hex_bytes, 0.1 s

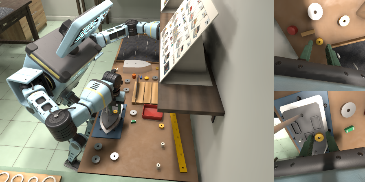R -122 800 781, 0 100 0, 99 0 -11, 35. L 228 803 1284, 0 100 -1, -82 0 57, 36. Base. Camera 862, -1 65 76, 100 1 0

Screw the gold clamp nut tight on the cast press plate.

8008008007FF7FF5C3AF1800800800800800800ABB800800800
